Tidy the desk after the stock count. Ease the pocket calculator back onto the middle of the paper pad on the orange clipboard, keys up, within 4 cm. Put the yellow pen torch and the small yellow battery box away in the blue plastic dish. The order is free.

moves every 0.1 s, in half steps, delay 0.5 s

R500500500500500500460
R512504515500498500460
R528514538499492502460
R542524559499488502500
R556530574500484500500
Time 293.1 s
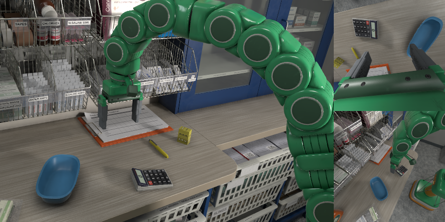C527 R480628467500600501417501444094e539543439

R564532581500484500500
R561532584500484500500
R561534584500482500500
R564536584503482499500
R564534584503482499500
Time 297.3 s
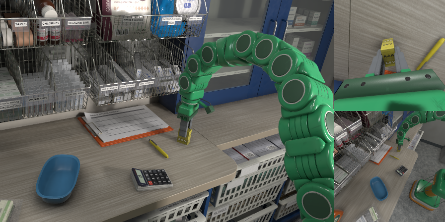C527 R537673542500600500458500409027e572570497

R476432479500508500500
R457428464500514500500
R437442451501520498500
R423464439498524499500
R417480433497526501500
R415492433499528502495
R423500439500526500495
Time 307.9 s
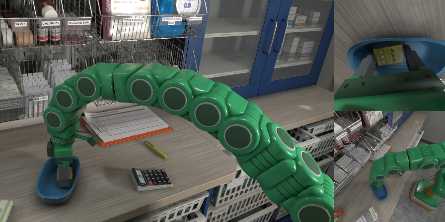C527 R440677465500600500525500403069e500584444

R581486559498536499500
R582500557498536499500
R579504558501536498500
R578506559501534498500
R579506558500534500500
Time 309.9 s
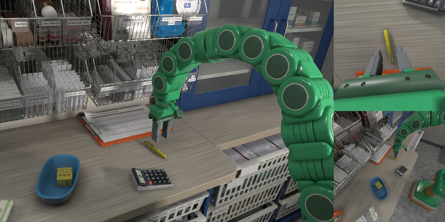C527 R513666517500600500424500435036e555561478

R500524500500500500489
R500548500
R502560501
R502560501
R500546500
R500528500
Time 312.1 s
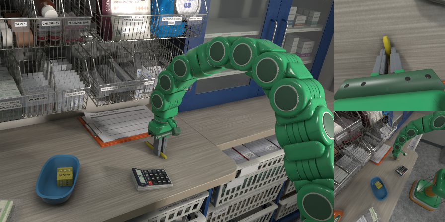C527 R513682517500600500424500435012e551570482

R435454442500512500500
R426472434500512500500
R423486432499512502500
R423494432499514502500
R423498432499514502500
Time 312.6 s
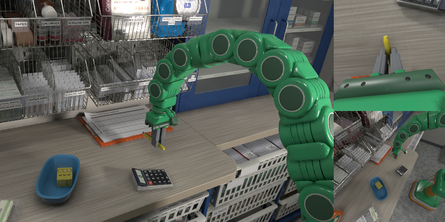C527 R508667512500600500422500438012e548561473

R421500431499514502500
R423502432500514500500
R422500433500514500500
R420498432499514502500
R421498431499514502500
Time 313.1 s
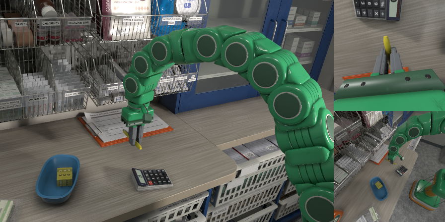C527 R487662494500600500415500448012e533561459

R425502433500514500500
R420500432499514502500
R422500433499514502500
R424498434499514502500
R427502437499512502500
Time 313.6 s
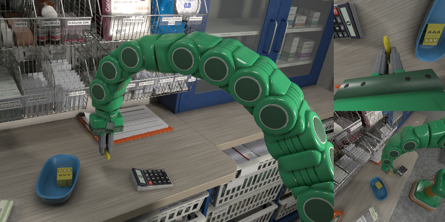C527 R465662475500600500408500460012e518566446

R441498451499510502500
R462500467500508500500
R479500484
hold
hold
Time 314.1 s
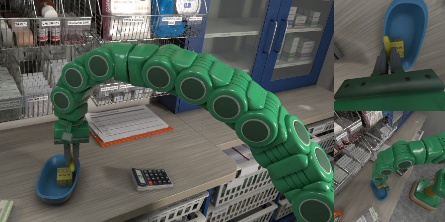C527 R443662456500600500404500472012e503575437

hold
hold
R499518502
R497540501
R497554501
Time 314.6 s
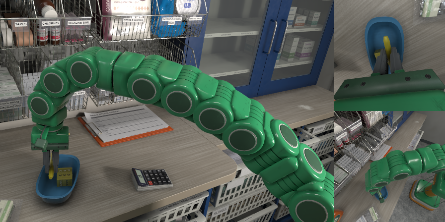C527 R436662450500600500403500476012e500578435

R499558502
R500554500
R500544500
R499528502
R500518500
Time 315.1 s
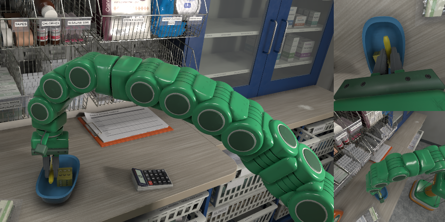C527 R435669450500600500403500476012e498582435

R501512498
R501506498500500500511
hold
hold
R502500501
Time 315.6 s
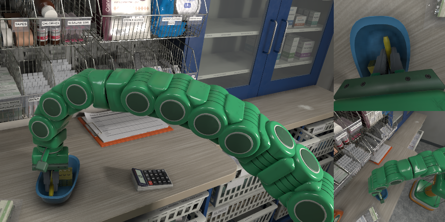C527 R435680450500600500403500476012e496587435

hold
hold
hold
R500470500
R503440502503498499500
R522428510508488503500
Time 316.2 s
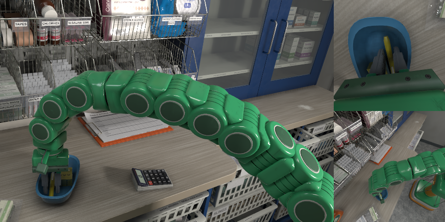C527 R435681450500600500403500476023e496587435

R541430518511478505540
R554450524516472506540
R558472524517468507540
R560486526517466507540
R558490524516468508539e560456478
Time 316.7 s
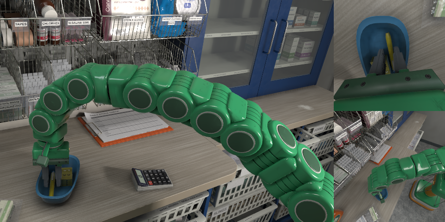C527 R437671451499600503404500472023e500580434

R557496523518468509500e560462485
R557498523517466511500e564466487
R557502523514468512500
R557500523513468513500
R556502521513468513500
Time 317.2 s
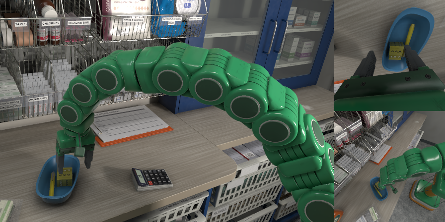C527 R453663458489598516416499446084e516565426

R556500521513468513500
R556502521512468515500
R556500521511468517500
R556502521509468516500
R554502519506468516500
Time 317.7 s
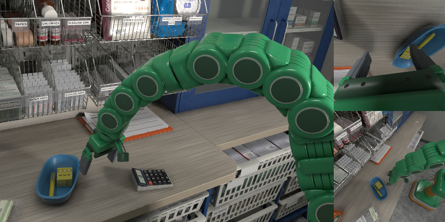C527 R469663465471593523437499422094e535557427

R554498519505468518500
R557502516505468518500
R554500517504468519500
R557500516502468518500
R553496518502470518500
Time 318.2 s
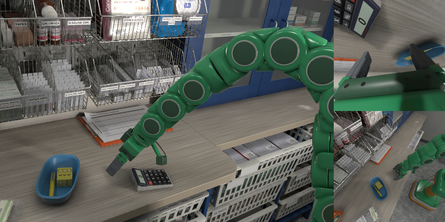C527 R484664471450585519465500407094e559556442

R552498516501470517500
R552498516499470516500
R551498517497472515500e627592566
R550500519497472515500e612592548
R551502517496472514500e598590537
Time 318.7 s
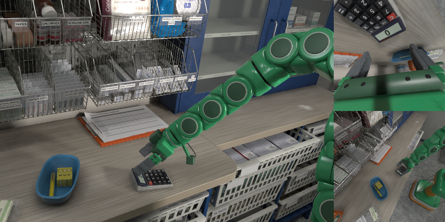C527 R500664475433574504494501400094e592566468

R550504514497474512500e576568527
R542504509496478509500e545534518
R530502506496484507500e524512514
R515500503496490502500e509504508
R503500502e499500504
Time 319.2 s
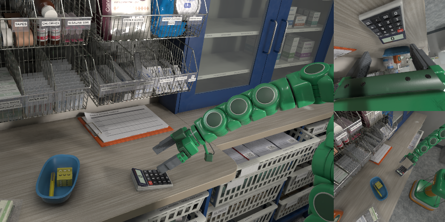C527 R514664479424562484521501402094e625591484

Re496498502
hold
hold
hold
hold
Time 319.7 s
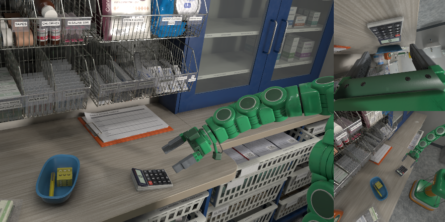C527 R521664480423557473533501406094e632596487

R501502498
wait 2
R498502499
R492520497e487508508
R486538496e476516518
R483546496e472522520
R483544496e472522520
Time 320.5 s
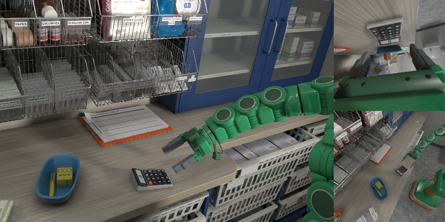C527 R521665480423558473533500406094e632596487

R486538496e476516515
R491532496e479512513
R494522498e484508509
R497514498e489506505
R497506498e493502503
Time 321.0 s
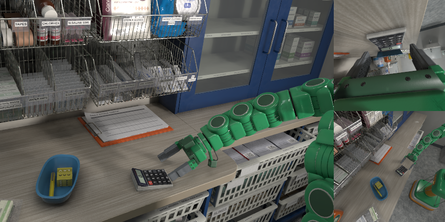C527 R517674479423557473534500406094e626601491

R498502499500500500500e497500501
Re500498500
hold
hold
R500498500500500500460
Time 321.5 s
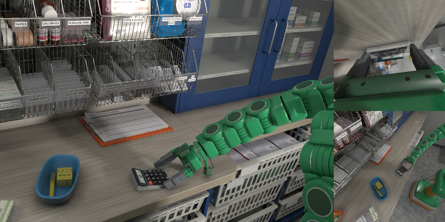C527 R515680478423557473533500406094e623603493

R500498500500500500460
R500500500500500500460
R501500498500500500490
R501500498500500500490
R500500500500500500490
hold
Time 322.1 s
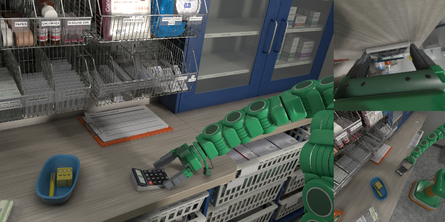C527 R515680478423557473533500406088e623603493

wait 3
R497482508500504500500
R492466519500512500500e498464489
R485466533499522502500e496466488
R481474547499530502500e495480489
R477482557500534500500
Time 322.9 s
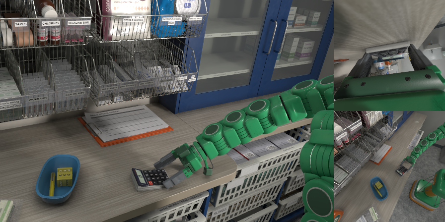C527 R515680478423557473533500406087e623603493

R477486557500536500500
R478490558500536500500
R478494558499536502500
R478496558501536503500
R478498558502538501500
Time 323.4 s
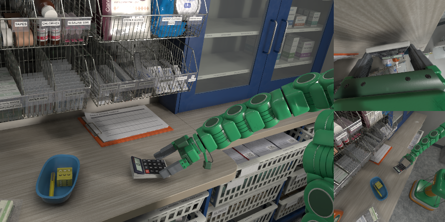C527 R512673487419557487516500401087e621595490

R479498556500538500500
R481498554500536500500
R482500555500536500500
R481500557502538501500
R481500557503536499500
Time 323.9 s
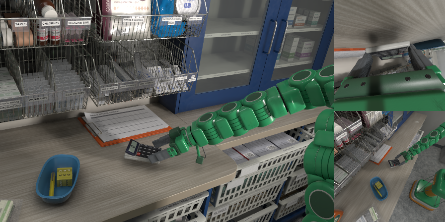C527 R506671503419557514482499402087e614594489

R484500557501536498500
R484500559500538500500
R484500557502538501500
R484502552502536501500
R484502552501534498500
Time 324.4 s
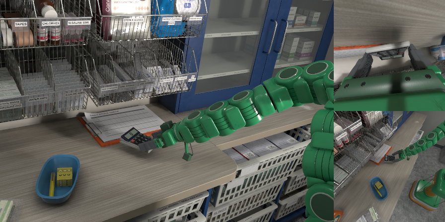C527 R501671519429557541450499413087e601592488

R489502541501528498500
R493500524502520501500
R497500515502510501500
hold
hold
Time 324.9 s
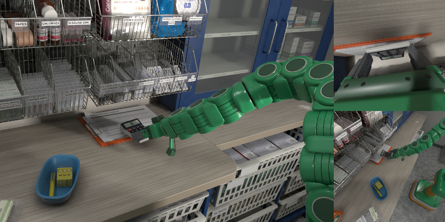C527 R496671535446558562424499435087e583590487

hold
R487504520
R472510542
R461512555
R458512563e443514513
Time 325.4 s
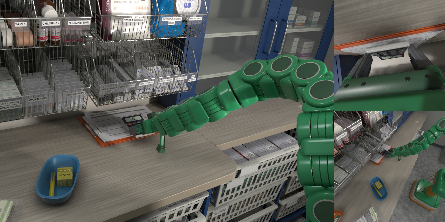C527 R495671540454557568417500444087e578590486

R462512557e449516512
R472506546e460514509
R481508525e474512507
R492512516e487514506
R498510506e495512504
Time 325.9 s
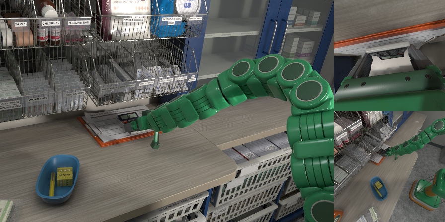C527 R487673551454558567417499444087e567592489

R500506500498500499510e497506501
R500506500498500499500e497504501
hold
hold
hold
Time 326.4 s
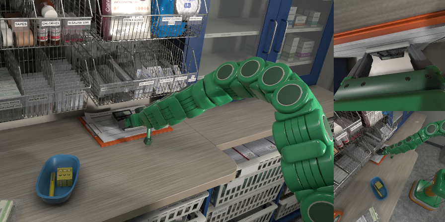C527 R482675558454557568417500444087e560595490

hold
R502492497
R506486492
R516486477
R528490458
R540482440498500499500
R547472426495500497500
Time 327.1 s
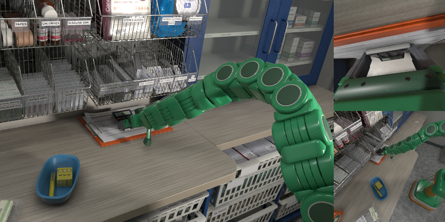C527 R482676558454557568417500444094e561595490

R551462428493500496500e553450471
R549458427490500493500e548440465
R547450433488500492500
R544450438488500492500
R534460453490500493500
